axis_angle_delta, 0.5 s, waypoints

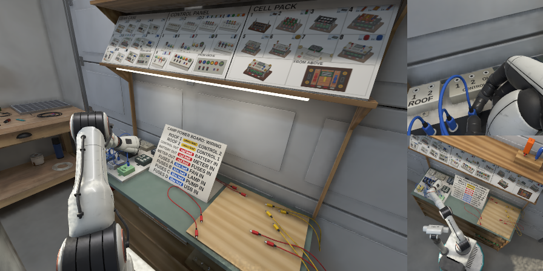R 627 660 58, 35 61 -71, 87 -49 1, 0, tips 24 51 154, 26 78 156, 9 65 88, -14 61 79, -31 60 72. Base. Camera -46 -326 662, 78 48 -40, 54 -84 6

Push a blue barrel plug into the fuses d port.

position: 0.0 -0.1 -1.8; rotation: -0.74 0.65 -0.15 0.2; thumb: 0.2 1.8 -0.8; index: 0.3 -1.6 -0.8; middle: 0.0 0.0 0.0; ring: 0.0 0.0 0.0; little: 0.1 0.0 0.0
base: 0.0 0.0 0.0
